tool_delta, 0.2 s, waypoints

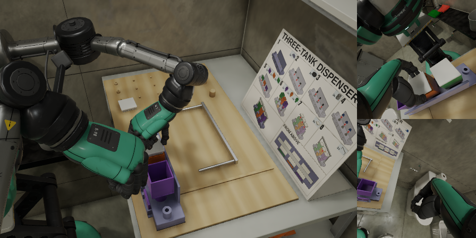R -81 406 290, -1 100 0, 100 1 -3, 0, tips 15 37 123, 18 48 125, 7 44 68, -10 41 61, -22 40 55. L -70 570 523, 2 100 0, 95 -2 32, 52, tips 15 -11 124, 24 -77 125, 7 -77 125, -10 -43 56, -22 -42 51. Base. Camera 729, 0 68 73, 100 0 0

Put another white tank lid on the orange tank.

R500500500500501500500t500502499i499502500m500500500r500499501l500500500 L500500506500500500486t501488499i499505499m500506499r500500500l500500500 B500500500
